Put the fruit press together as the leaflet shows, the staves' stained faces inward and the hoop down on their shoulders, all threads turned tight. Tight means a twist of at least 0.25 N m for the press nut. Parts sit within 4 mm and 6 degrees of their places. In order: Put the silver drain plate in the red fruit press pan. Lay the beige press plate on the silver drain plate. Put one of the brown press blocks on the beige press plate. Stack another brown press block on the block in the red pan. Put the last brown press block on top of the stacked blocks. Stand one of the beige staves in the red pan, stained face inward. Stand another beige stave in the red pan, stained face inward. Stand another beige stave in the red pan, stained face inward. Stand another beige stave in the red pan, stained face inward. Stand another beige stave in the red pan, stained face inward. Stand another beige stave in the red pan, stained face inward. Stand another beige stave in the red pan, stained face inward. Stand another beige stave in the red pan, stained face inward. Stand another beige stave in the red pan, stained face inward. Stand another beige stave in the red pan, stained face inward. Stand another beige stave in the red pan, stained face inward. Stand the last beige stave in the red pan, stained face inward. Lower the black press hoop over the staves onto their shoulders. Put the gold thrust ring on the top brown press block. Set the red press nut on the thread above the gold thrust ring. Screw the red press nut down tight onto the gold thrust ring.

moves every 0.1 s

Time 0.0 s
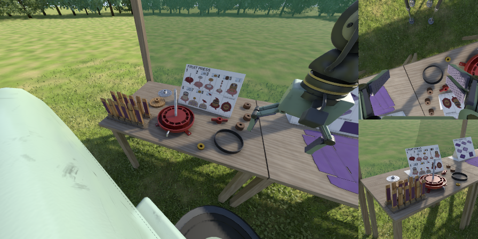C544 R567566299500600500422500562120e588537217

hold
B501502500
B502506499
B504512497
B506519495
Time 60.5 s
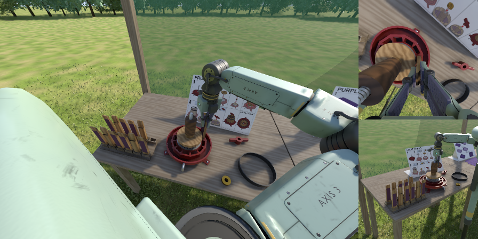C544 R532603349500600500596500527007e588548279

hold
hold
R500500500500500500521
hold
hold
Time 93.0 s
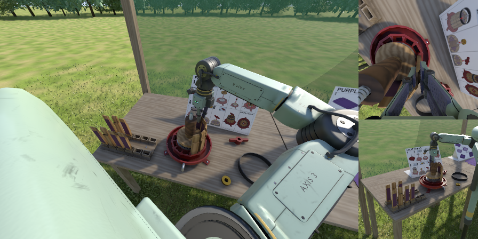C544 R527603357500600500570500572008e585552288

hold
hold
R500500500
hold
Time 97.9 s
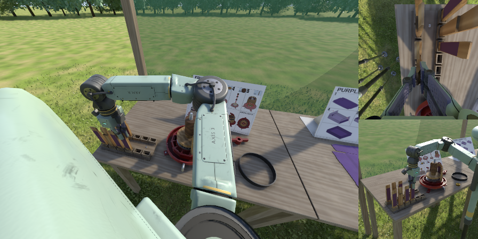C544 R434611337500600500525500597007e524552327

R506473502
R516471506
R529473513
R540475520
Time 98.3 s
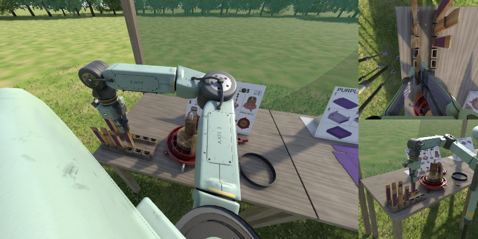C544 R440600340500600501525500597007e529547325

R547479525
R550482528
R550485528
R550486527
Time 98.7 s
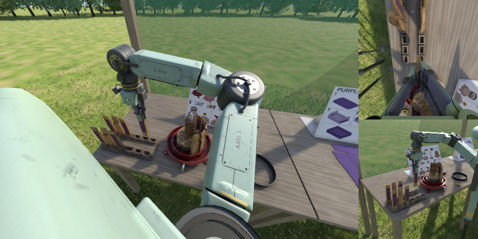C544 R460592351499600500525500597007e544546320

R552487526e530504488
R553489525
R555491524
R556493521
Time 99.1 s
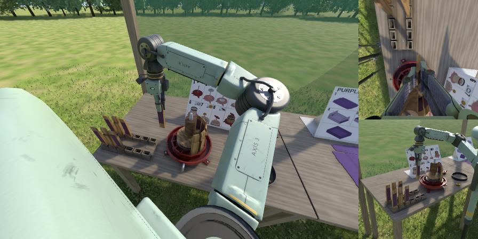C544 R481587361499600500525500597007e556548314

R557496517
R558500513
R557505506
R554511498
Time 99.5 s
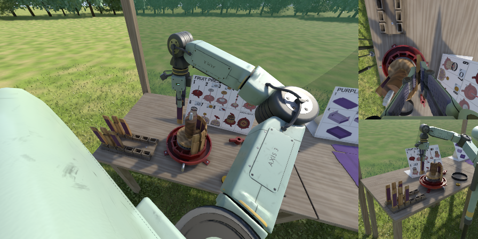C544 R502586366499600500525500597007e569550306

R543515491
R529517489
R514514491e513502486
R505508496e505497493
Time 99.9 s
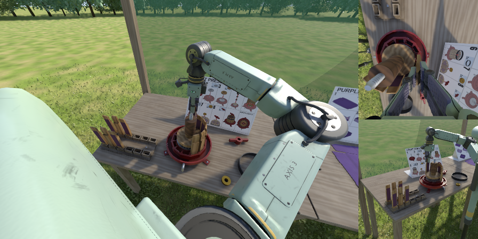C544 R518593363499600501525499597007e578554298

hold
hold
hold
R500504499
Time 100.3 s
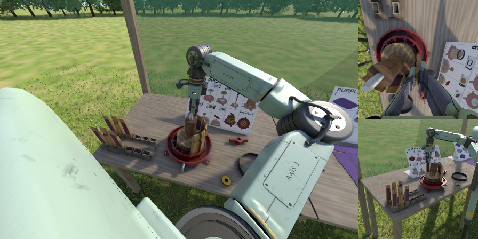C544 R518594362500600500525500597007e578553297

R500510498500501500500
R500516498
R500518499
R500518500
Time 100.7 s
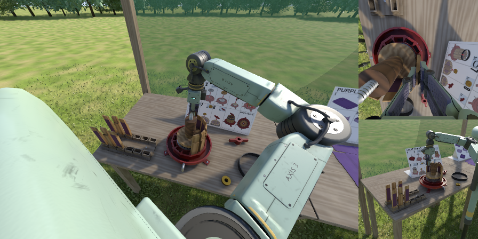C544 R519601362500600500526500597007e580555297

R500516500
R500510500
hold
hold
R500501500500500500521
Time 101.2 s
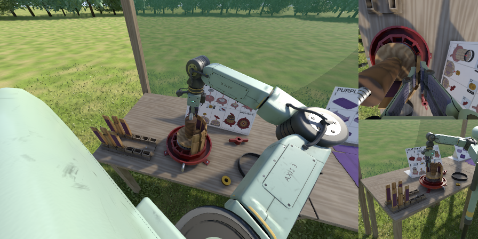C544 R519604362500600500526500597007e580558297

hold
hold
hold
hold
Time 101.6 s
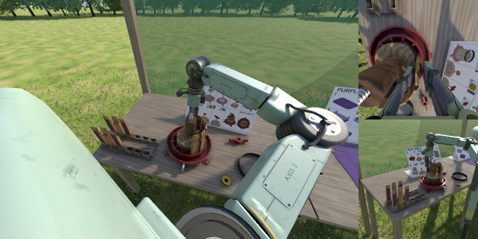C544 R519604362500600500526500597028e580558297

hold
R499492500
R499479500
R497464501
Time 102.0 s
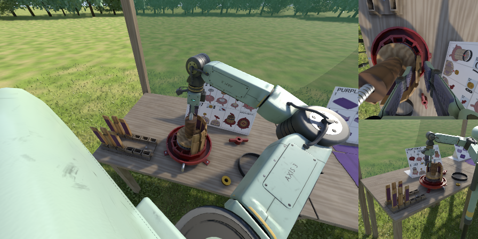C544 R518600362500600500526500597028e580556297

R493453502
R487447503
R480446504
R472450505
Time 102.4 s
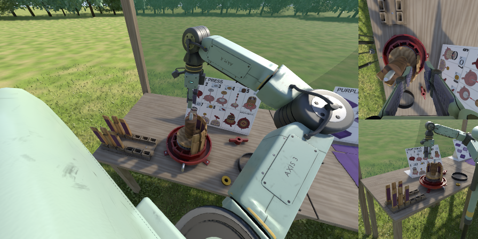C544 R513580363500600500526500597028e573545300

R465457506
R458462507
R453470507
R448478507
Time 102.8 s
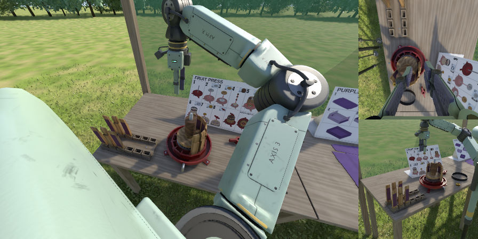C544 R497564366500600500526500597028e558536307

R445485506
R444492505
R443497504
R443502503
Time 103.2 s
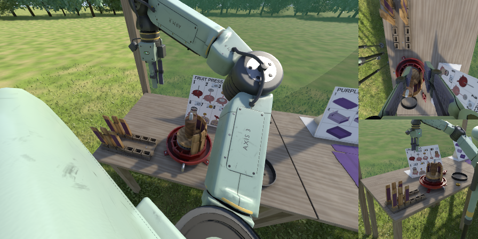C544 R474559368500600500526500597028e539532315

R442507502
R444512501501499500500
R445516499
R447521497
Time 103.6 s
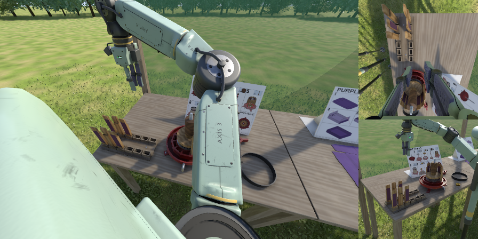C544 R451564368501600500525500597028e520534320

R449525495500500501500
R454532493
R459539491
R469545489
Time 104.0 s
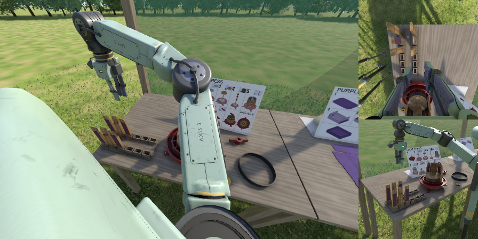C544 R434574366500600500525500597028e508540323

R482549488
R493552490
R499551494
R501544497
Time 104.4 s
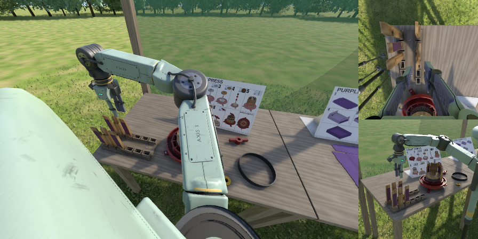C544 R427597361500600500525500597028e509548327

R501537498
R500528499
R500522500
R500515501
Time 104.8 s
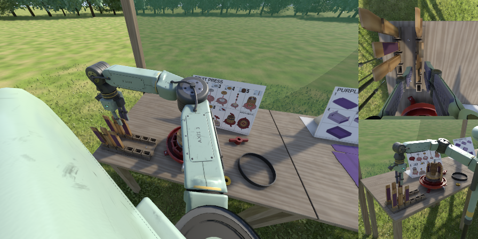C544 R427610361500600500525500597028e511554329

hold
R500501500
hold
hold
R500500500500500500472
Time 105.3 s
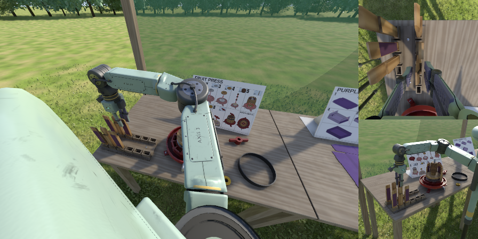C544 R427612361500600500525500597028e511554329

hold
hold
hold
hold
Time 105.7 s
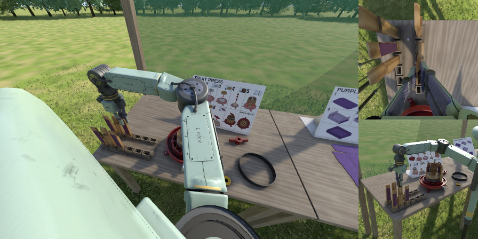C544 R427612361500600500525500597008e511554329

hold
hold
hold
R500494500
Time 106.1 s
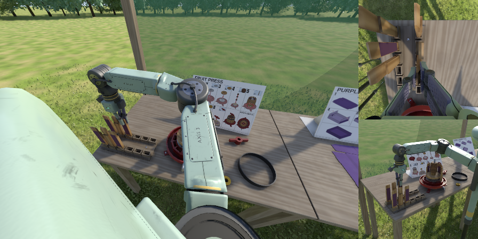C544 R427612361500600500525500597007e511554329

R500483500
R505474500500499500500
R512471500500498500500
R525474501500496500500
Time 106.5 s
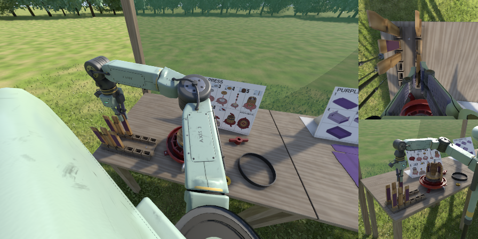C544 R429603361500600500524500597007e513550328

R538476501500492500500
R548478502500489500500
R551481502499488500500
R552483503499487499500
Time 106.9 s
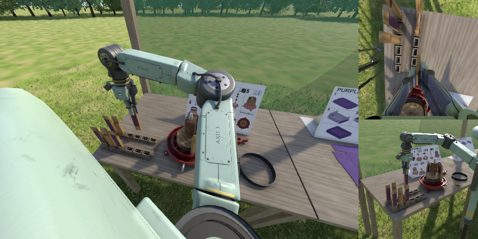C544 R446594362499600500511500599007e528546325

R553485503499487499500
R552488502500487499500
R553490502500487500500
R555491503499487500500
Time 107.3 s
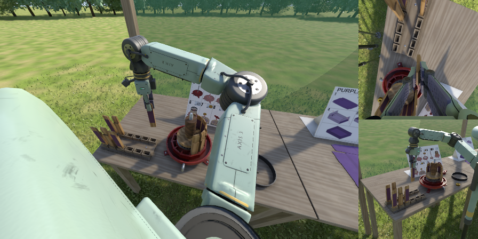C544 R468588363499600501492499600007e546546319

R555493503499487500500
R553497502500489499500
R555501501500490499500
R554506500499493499500
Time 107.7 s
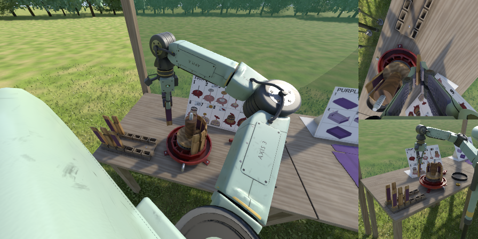C544 R491587363499600500476500597007e561548311

R550510499
R540514497
R528516496500500500500
R514513497
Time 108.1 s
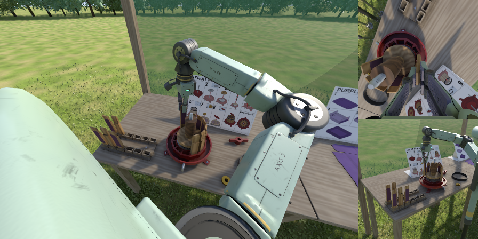C544 R508592362499600500473500596007e573553303

R506507499
hold
hold
hold
R499505499
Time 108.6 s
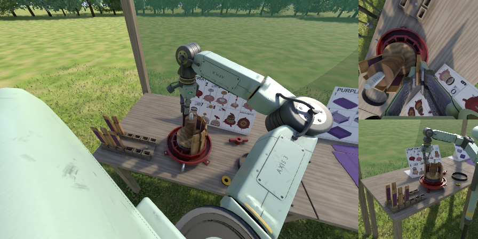C544 R509594362500600500473500596007e574554303

R500510498501500500500
R500516499
R500518500
R500518500
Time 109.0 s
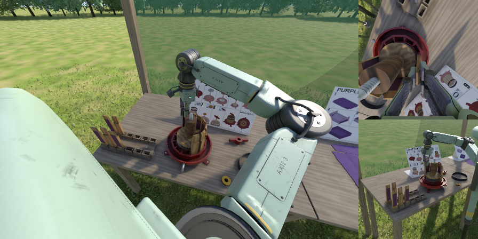C544 R509598362500600500473499596007e575556302

R500516500
R500509500
hold
hold
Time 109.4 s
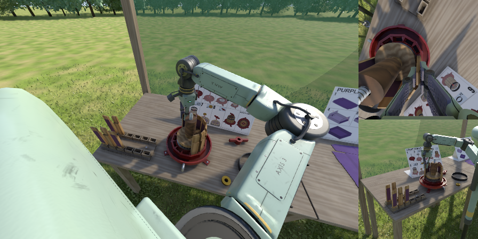C544 R509604362500600500473500596007e576558302

R500500500500501500521
hold
R500500500500500500500
hold
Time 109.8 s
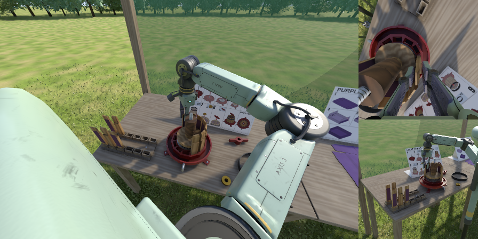C544 R509604362500600500473500596023e576558302

hold
hold
R498500500
R488498498
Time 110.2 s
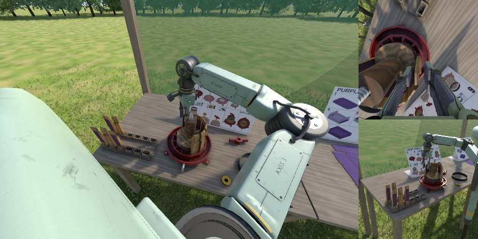C544 R508604362499600500473500596028e576558302

R474496495
R459494491500501500500
R450495489500503500500e474495521
R444494487500507500500
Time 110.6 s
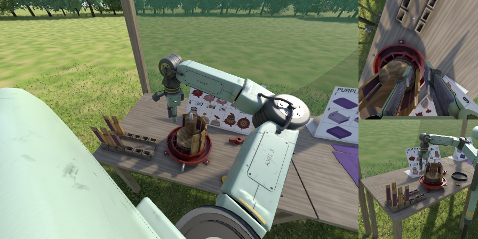C544 R491601358500600500476500597028e568556309

R445493488500511500500
R445490487500514500500
R446490487500515500500
R446489487500515501500
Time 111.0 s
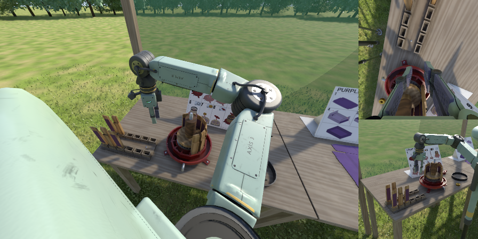C544 R469597353501600500495500600028e553550317

R446488487500515501500
R445487486500515501500
R446489486500514500500
R446492486500513500500
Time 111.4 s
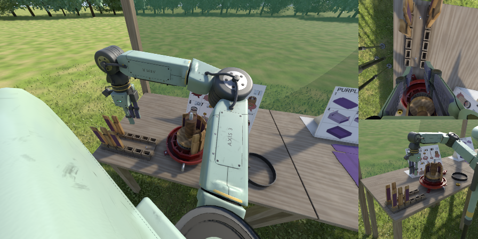C544 R447593347500600500516500599028e535544322

R446496485500512500500
R446504485
R452514487501503501500
R465523491
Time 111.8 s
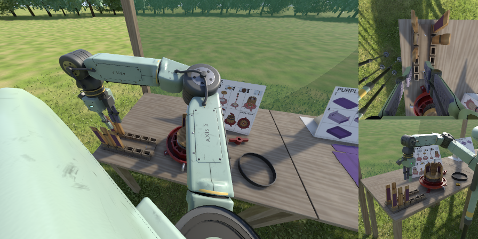C544 R426595341501600500525500597028e516543325

R478529495500500501500
R490531498
R497529499
R500524500
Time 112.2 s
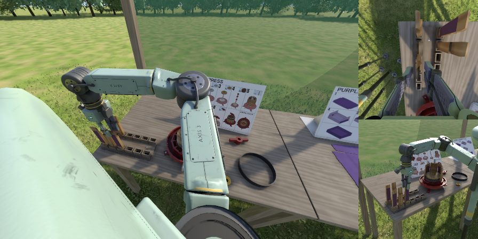C544 R422607340500600500525500597028e511548327

R500518501
R500511500
hold
R501500500
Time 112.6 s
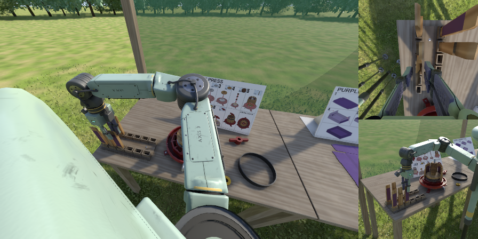C544 R421611340500600500525500597028e511550328

hold
R500500501500500500472
hold
R500500500
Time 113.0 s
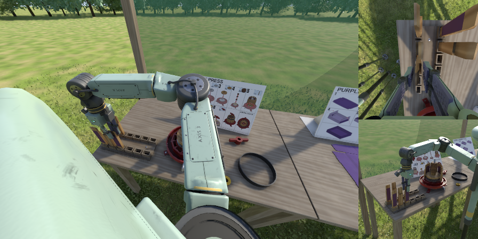C544 R422611341500600500525500597022e511550328

hold
hold
hold
hold
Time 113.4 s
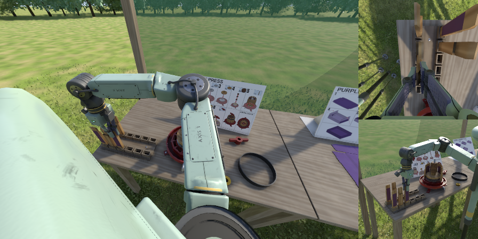C544 R422611341500600500525500597007e511550328

hold
R500498500
R500488500
R501476500500499500500
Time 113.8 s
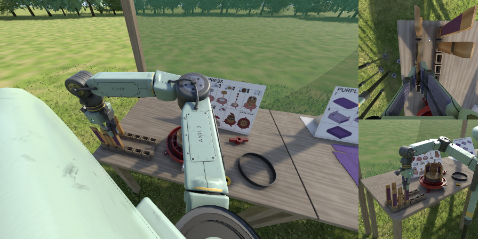C544 R422608341500600500525500597007e511550327

R508467502500496500500
R518464504500493500500
R530465507500488500500
R540469509500483500500
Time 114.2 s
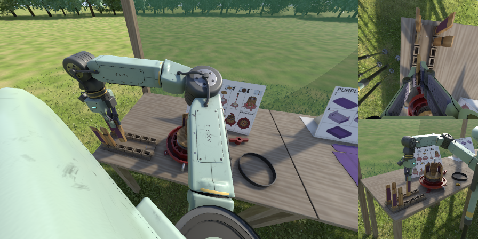C544 R431594343499600500512500599007e517544325

R546473512500480499500
R548478513499481499500
R550481514499480499500
R551484514500480500500
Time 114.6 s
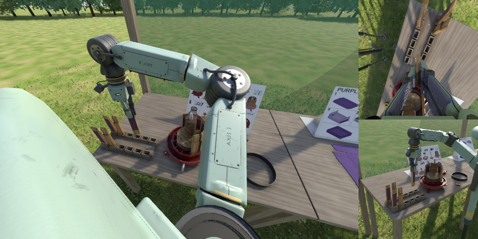C544 R450585348500600500484500599007e533543322

R553487515500480499500
R553491514500481499500
R552495514500481499500
R554499513500480500500
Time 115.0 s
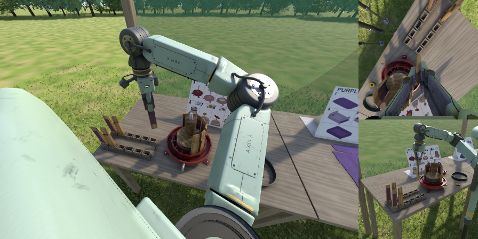C544 R472582354500600500457499590007e549546317

R554504512499480499500e536509484
R552510510499481499500e535505480
R549516507500481499500e534509480
R544521504500483500500e533510479
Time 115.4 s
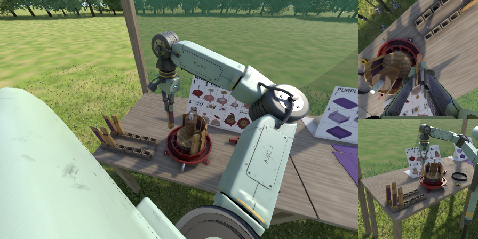C544 R493586357500600500435500576007e564550310

R533523501500488500500e525503481
R521521499500494500500e517500485
R509513499e508502493
R503505500500499500500
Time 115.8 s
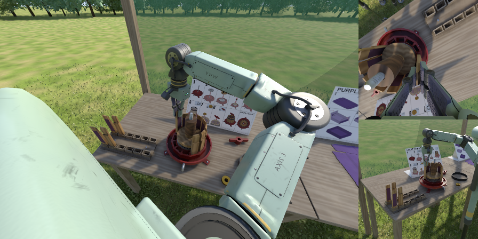C544 R501594357500600500429500570007e572551304

hold
hold
R501505499
R501511498
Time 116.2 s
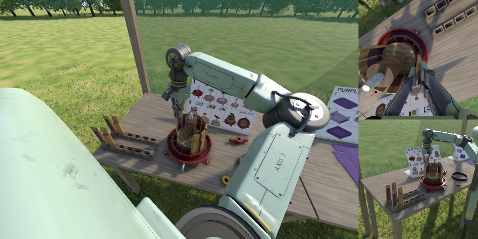C544 R501595357500600500428500570007e572552304

R501516499
R500517500
R500517500
R500515500
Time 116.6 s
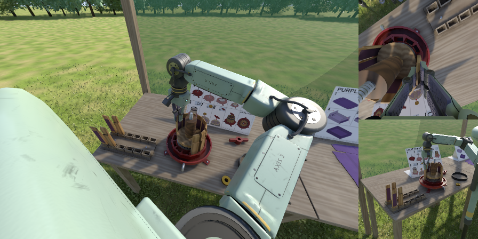C544 R501602357500600500428500570007e573555304

R500510500
hold
hold
hold
R500500500501500500521
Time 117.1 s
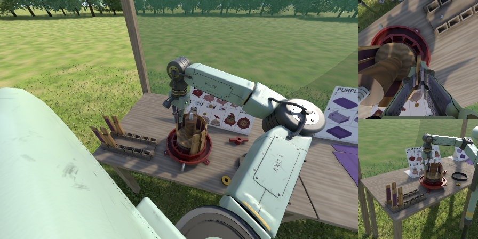C544 R501603357500600500428500570007e573556304

hold
hold
hold
hold
